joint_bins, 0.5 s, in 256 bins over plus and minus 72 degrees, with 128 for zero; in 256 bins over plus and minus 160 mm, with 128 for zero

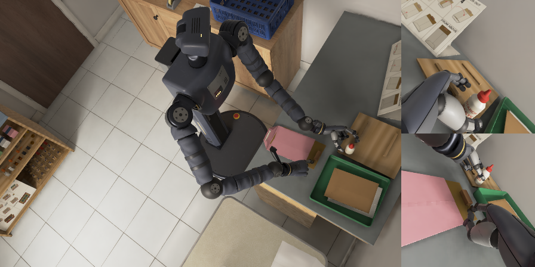R joints 58 35 -95 86 42 -24 29, 550 -74 802, 8 9 -99, 70 70 12, 0, tips 33 78 94, 29 110 121, 5 40 64, -10 37 58, -22 38 55. L joints 19 2 -25 66 -64 -35 158, 693 127 853, 85 -41 -34, -44 -90 0, 68, tips 15 -6 124, 24 -89 125, 6 -89 125, -10 -40 66, -22 -39 60. Torso joints 771. Base. Camera 717 -478 2454, -40 18 -90, 81 53 -25

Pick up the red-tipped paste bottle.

128 128 128 128 128 128 128 0 128 128 128 128 127 128 128 128 128 128 128 128 128 128 128 132 126 128 120 123 129 134 141 128 122 128 128 135 128 128 135 128 128 128 128 128 128 128 128 128 128 128
